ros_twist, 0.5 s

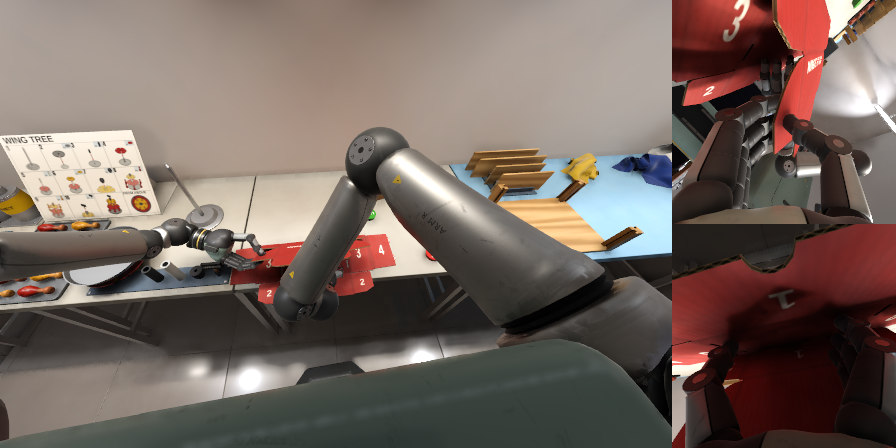R 461 -7 26, 71 -2 -70, 13 98 11, 110, tips 0 -64 145, 23 63 146, 0 63 147, -23 63 147. L 483 156 102, -30 -92 -27, 61 -40 69, 0, tips 0 7 141, 23 -9 146, 0 -7 146, -23 -7 146. Base. Head -9 52. Camera 128 -10 663, 61 -9 -79, -15 -99 0

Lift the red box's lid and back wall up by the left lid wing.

right_twist: {linear: {x: 0.000, y: 0.000, z: 0.000}, angular: {x: 0.00, y: 0.00, z: 0.00}}
right_gripper: {position: 0.110}
right_thumb: {thumb_x: 0.000, thumb_y: -0.001, thumb_z: -0.003}
right_index: {index_x: 0.000, index_y: 0.000, index_z: 0.000}
right_middle: {middle_x: 0.000, middle_y: 0.000, middle_z: 0.000}
right_ring: {ring_x: 0.000, ring_y: 0.000, ring_z: 0.000}
left_twist: {linear: {x: 0.105, y: -0.003, z: 0.065}, angular: {x: -0.22, y: 0.87, z: 0.40}}
left_gripper: {position: 0.000}
left_thumb: {thumb_x: 0.000, thumb_y: 0.029, thumb_z: 0.014}
left_index: {index_x: 0.000, index_y: -0.022, index_z: 0.010}
left_middle: {middle_x: 0.000, middle_y: -0.032, middle_z: 0.013}
left_ring: {ring_x: 0.000, ring_y: -0.027, ring_z: 0.012}
cmd_vel: {linear: {x: 0.000, y: 0.000}, angular: {z: 0.000}}
head: {pan: 0.00, tilt: 0.00}
